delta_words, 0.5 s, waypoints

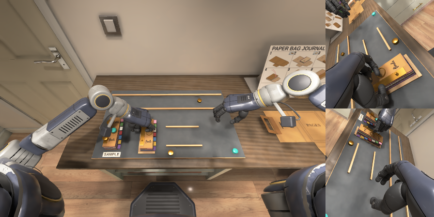R 250 449 268, 0 100 0, -96 0 28, 37, tips 15 22 124, 23 73 125, 6 74 125, -10 40 65, -21 39 58. L -88 525 257, -3 100 0, -100 -3 -1, 12, tips 18 -28 107, 19 -64 107, 6 -44 63, -10 -43 56, -22 -42 51. Base. Head 0 54. Camera 1478, 0 81 59, 100 0 0

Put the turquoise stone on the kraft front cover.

R right 62 down 60 near 77 cw 12 close 7t500501500i500498500m500497500r500500502l500500502 L left 80 up 68 away 29 ccw 2 tipright 1 open 2t500501499i499497500m500501511r500502507l500503507 B500500500
